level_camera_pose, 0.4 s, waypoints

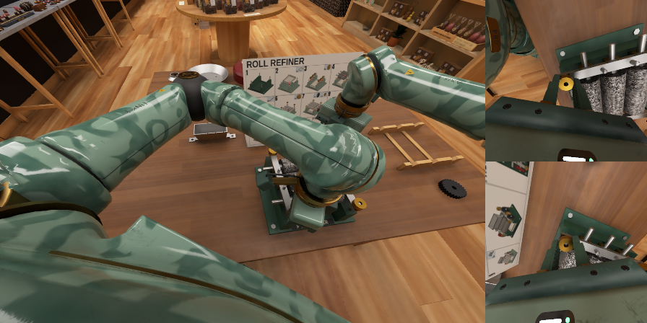R 257 372 333, 0 100 0, 68 0 -73, 26. L 120 373 120, 0 100 1, 36 -1 93, 25. Base. Camera 1320, 0 82 58, 100 0 0
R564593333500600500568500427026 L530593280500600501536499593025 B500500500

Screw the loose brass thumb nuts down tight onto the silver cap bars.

R564594333500600500487500401000 L530593280500600501595499531000
